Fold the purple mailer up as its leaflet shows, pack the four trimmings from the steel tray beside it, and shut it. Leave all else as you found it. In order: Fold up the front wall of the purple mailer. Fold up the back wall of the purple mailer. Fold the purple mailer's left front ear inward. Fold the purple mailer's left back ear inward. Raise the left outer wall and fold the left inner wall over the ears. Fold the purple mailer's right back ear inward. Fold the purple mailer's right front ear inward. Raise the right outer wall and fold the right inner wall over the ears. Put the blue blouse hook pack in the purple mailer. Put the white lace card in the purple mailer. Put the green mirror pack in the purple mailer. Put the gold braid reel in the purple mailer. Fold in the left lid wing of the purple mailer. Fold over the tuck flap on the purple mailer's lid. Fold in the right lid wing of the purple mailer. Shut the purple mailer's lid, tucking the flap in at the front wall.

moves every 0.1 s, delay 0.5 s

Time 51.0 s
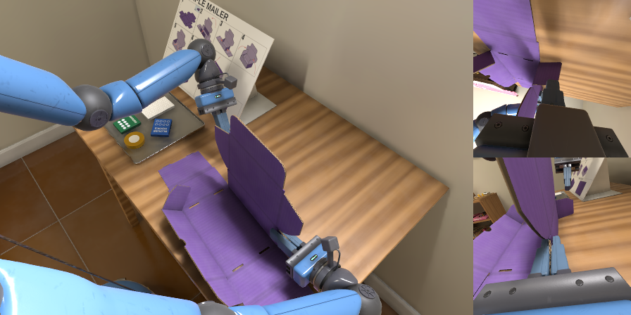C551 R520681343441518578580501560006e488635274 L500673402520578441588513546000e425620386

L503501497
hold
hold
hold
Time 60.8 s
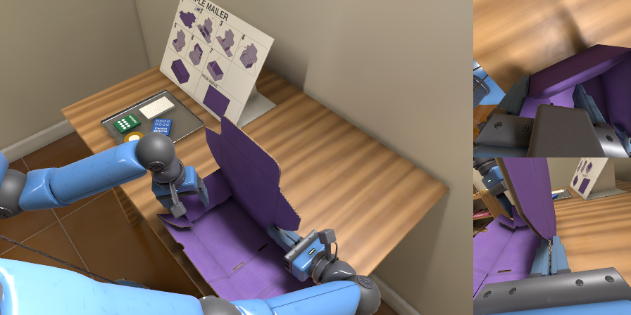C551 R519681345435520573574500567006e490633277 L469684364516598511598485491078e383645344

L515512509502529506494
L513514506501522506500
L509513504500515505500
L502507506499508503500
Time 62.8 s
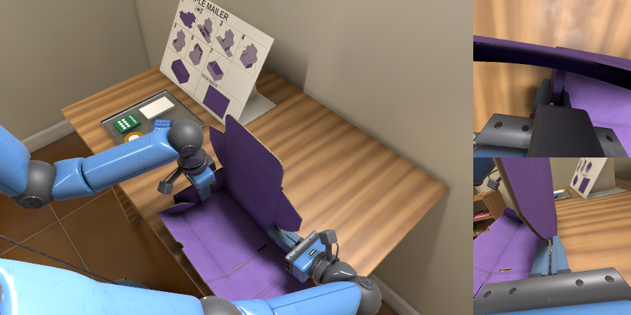C551 R519681345434520573575501567006e491633277 L477691374508600506559500419012e396644348

R501501500498509498500
R501502500499506498500 L500499499
L500500500
hold
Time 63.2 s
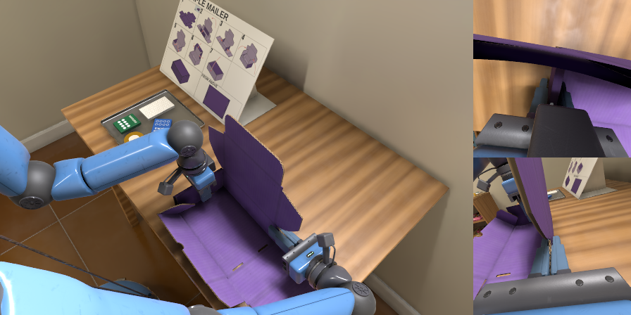C551 R520681345444521580582502557006e484637274 L477690373509599506560500420032e396644348

hold
R501501500498500498500 L500500500500500500535
hold
hold
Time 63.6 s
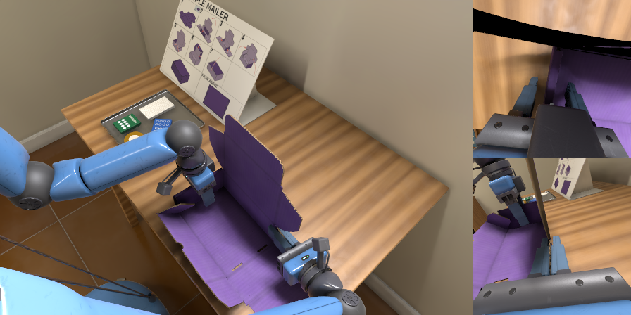C551 R520682345451521585587502550006e478640271 L477689372509599506560500420049e396644348

R500501500
hold
hold
L498499499
L491495493502500500500
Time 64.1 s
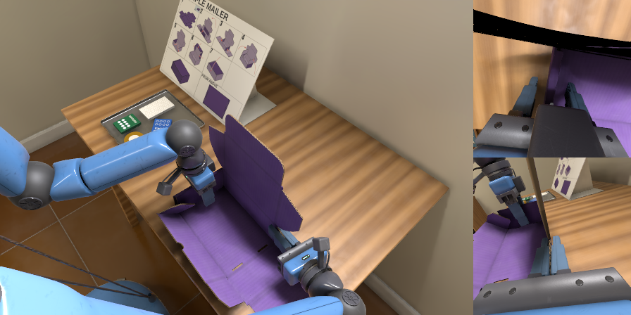C551 R520681345450521584586502550006e479639272 L477689372509599506560500420064e396644348

L483490486504500499500
L477489481505500498500
L474491479505500498500
L474494479504500498500
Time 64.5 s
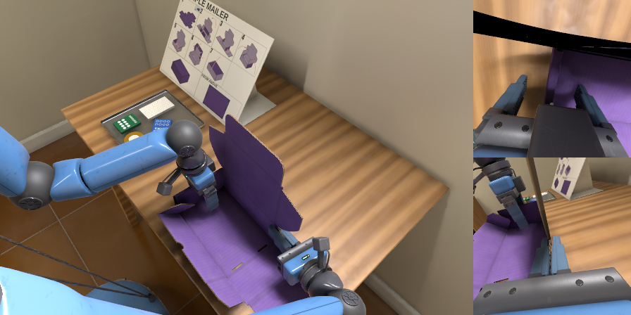C551 R520681345450521584586502550006e479640271 L477689372509599506560500420084e395644348

L474496480504500499500
L477500483503500500500
L482505486501500500500
L487510490
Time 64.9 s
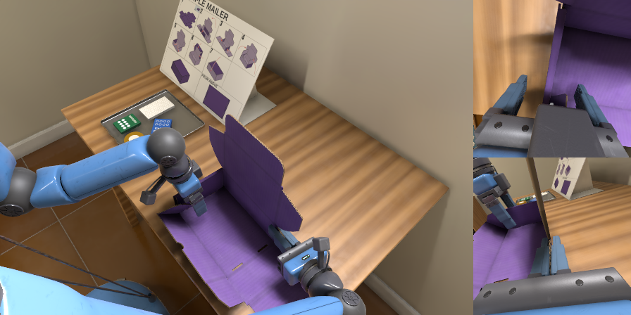C551 R520681345450521584586502550006e479640271 L467685364511598513560504420084e384645344

L490514493500500500500
L493516495
L496514497
L497509498
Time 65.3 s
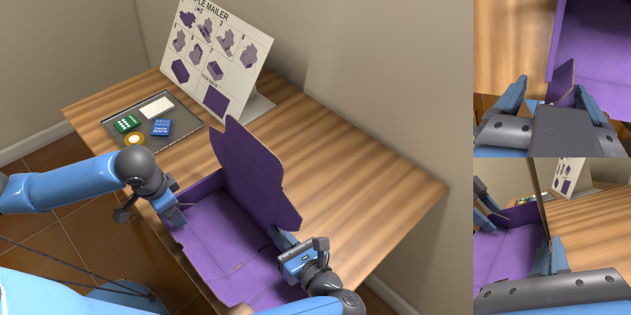C551 R520681345450521584586502550006e479640271 L457685357512598518560507420084e372645343

hold
hold
hold
hold
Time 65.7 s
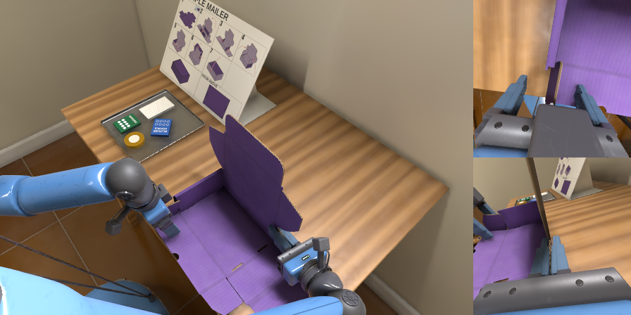C551 R520681345450521584586502550006e479640271 L454691354513598518560507421084e367645343

hold
hold
L503492502
L506483505500500500465
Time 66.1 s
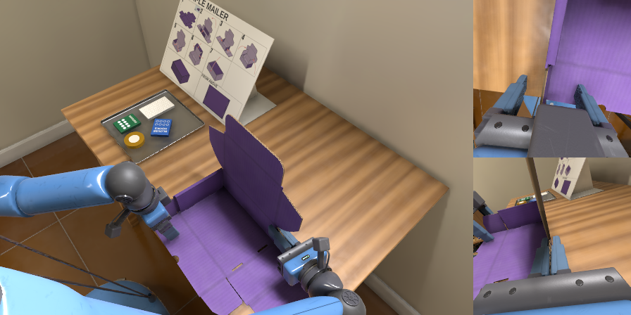C551 R520681345450521584586502550006e479640271 L454692354513598518560507420084e367645343

L510479508499500500500
L513480511497500501460
L518482517496500502460
L523485520495500502460
L526489522495499502500
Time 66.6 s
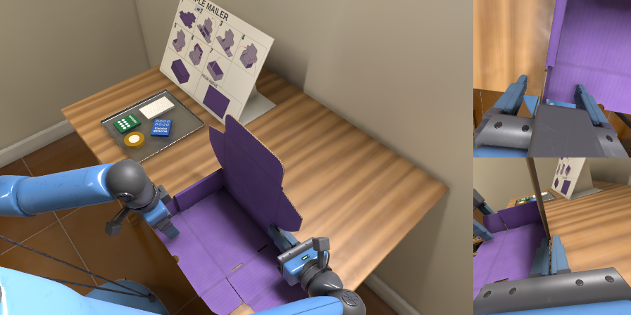C551 R520681345450521584586502550006e479640271 L455687355513598517560507420084e369645343

L526494523495499502500
L522497520
L517498515498500500500
L509499507499500500500
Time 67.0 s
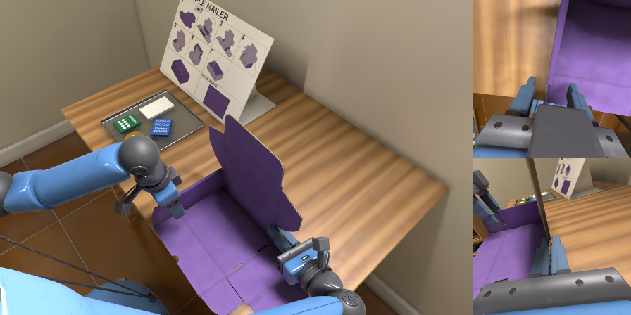C551 R520681345450521584586502550006e478640271 L463680362511599512560503420044e381645344

L502499502
hold
L500500500500500500470
hold
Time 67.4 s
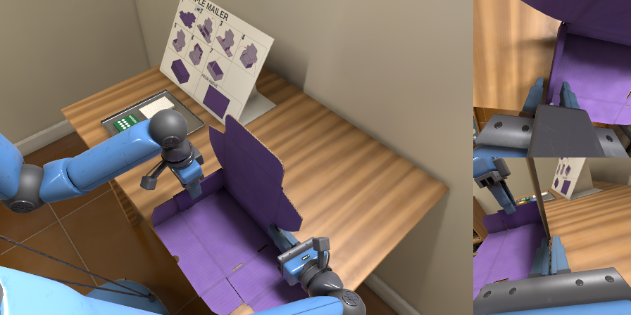C551 R520681345450521584586502550006e479640271 L473678371508599506561499420030e394644347

hold
hold
hold
hold
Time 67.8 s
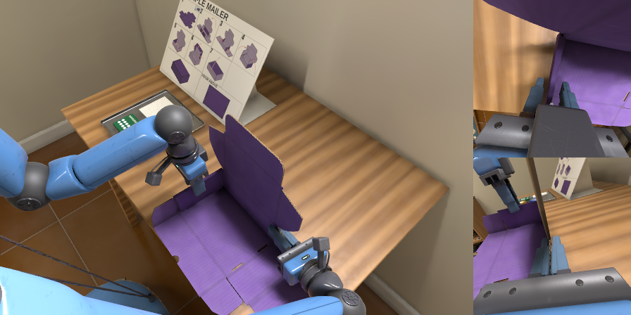C551 R520681345450521584586502550006e479640271 L473678371508599506560500420010e395644348

hold
L500500500497500497500
L500499500493500494500
L501499499490500492500
L501499499489500491500
L501499499488500491500
L501499499488500491500
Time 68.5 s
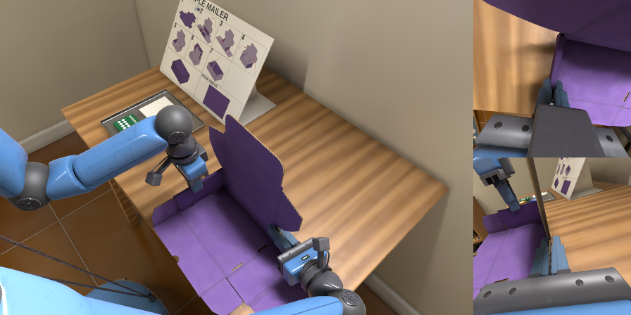C551 R520681345450521584586502550006e479640271 L473678371509599505561499420008e394644348

L501499499489500491500
L501499499490500492500
L501499500
L501499500497500498500
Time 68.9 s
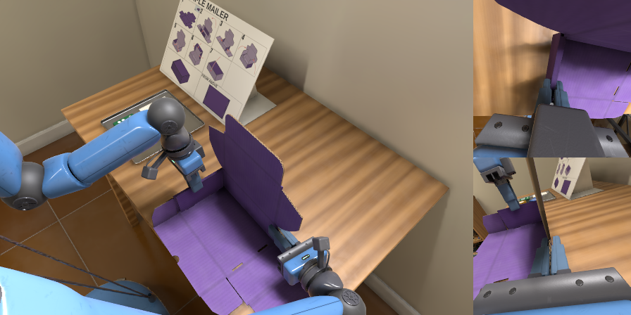C551 R520681345450521584586502550006e478640271 L473678371521597489559479422009e390645348

hold
hold
hold
hold
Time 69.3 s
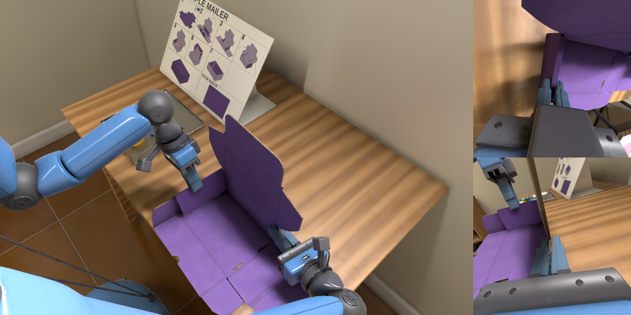C551 R520681345451521584586502550006e479640271 L473678371530593478556464425010e388645348

hold
hold
hold
hold
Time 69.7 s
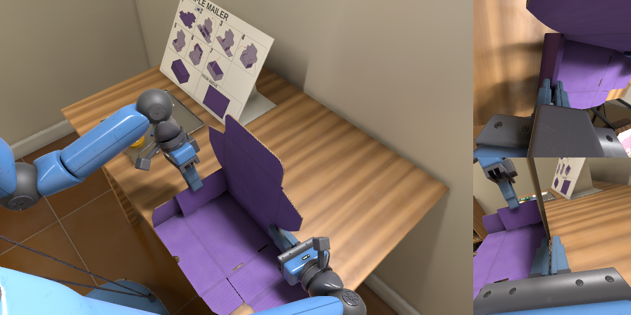C551 R520681345451521584586501550006e479640271 L473677371530593477556464425008e388645348

hold
hold
L501501500499499499522
hold
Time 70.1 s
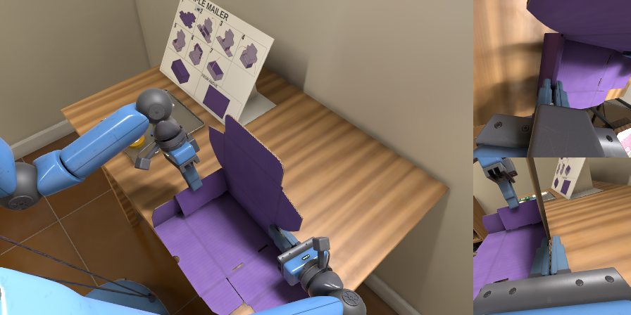C551 R520681345451521584586501550006e479640271 L473677371530593477556463426008e388645348

hold
hold
hold
L499501500500500500500
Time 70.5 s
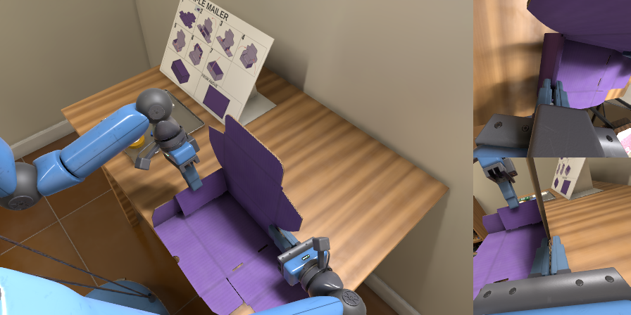C551 R520681345451521584586502550006e479640271 L473677371530592477556463426008e388645348

L498498501500499497520
L495491503499497491500
L489485505497494490500
R500500501 L483482508492489494500
